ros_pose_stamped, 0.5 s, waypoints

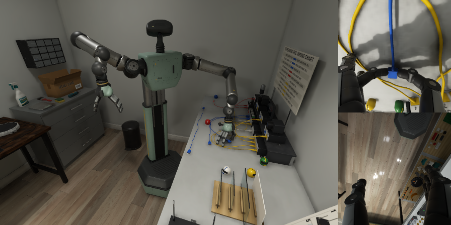R 267 -468 347, 0 0 -100, 42 91 0, 126, tips 0 -75 145, 23 74 147, 0 74 147, -23 74 147. L 569 272 11, 27 -8 -96, 8 99 -7, 15, tips 0 14 129, 23 -87 141, 0 -19 129, -23 -77 145. Base. Camera 1191 -571 764, -77 43 -46, 49 87 -2
right_pose: {position: {x: 0.2668, y: -0.4685, z: 0.3469}, orientation: {x: -0.217, y: -0.976, z: -0.001, w: 0.001}}
right_gripper: {position: 0.1261}
right_thumb: {thumb_x: 0.0000, thumb_y: -0.0753, thumb_z: 0.1451}
right_index: {index_x: 0.0230, index_y: 0.0737, index_z: 0.1467}
right_middle: {middle_x: 0.0000, middle_y: 0.0737, middle_z: 0.1467}
right_ring: {ring_x: -0.0230, ring_y: 0.0737, ring_z: 0.1467}
left_pose: {position: {x: 0.5693, y: 0.2721, z: 0.0113}, orientation: {x: 0.033, y: 0.989, z: -0.038, w: 0.139}}
left_gripper: {position: 0.0154}
left_thumb: {thumb_x: 0.0000, thumb_y: 0.0136, thumb_z: 0.1286}
left_index: {index_x: 0.0230, index_y: -0.0868, index_z: 0.1408}
left_middle: {middle_x: 0.0000, middle_y: -0.0195, middle_z: 0.1290}
left_ring: {ring_x: -0.0230, ring_y: -0.0773, ring_z: 0.1455}
base: {forward: 0.0000, left: 0.0000, turn_left: 0.000}

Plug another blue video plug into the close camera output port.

right_pose: {position: {x: 0.2691, y: -0.4685, z: 0.3466}, orientation: {x: -0.217, y: -0.976, z: -0.001, w: 0.002}}
right_index: {index_x: 0.0230, index_y: 0.0736, index_z: 0.1468}
right_middle: {middle_x: 0.0000, middle_y: 0.0736, middle_z: 0.1468}
right_ring: {ring_x: -0.0230, ring_y: 0.0736, ring_z: 0.1468}
left_pose: {position: {x: 0.5673, y: 0.2703, z: 0.0014}, orientation: {x: 0.035, y: 0.989, z: -0.022, w: 0.139}}
left_gripper: {position: 0.0006}
left_thumb: {thumb_x: 0.0000, thumb_y: 0.0079, thumb_z: 0.1231}
left_index: {index_x: 0.0230, index_y: -0.0905, index_z: 0.1383}
left_middle: {middle_x: 0.0000, middle_y: -0.0045, middle_z: 0.1214}
left_ring: {ring_x: -0.0230, ring_y: -0.0879, ring_z: 0.1399}
base: {forward: 0.0001, left: 0.0000, turn_left: 0.000}
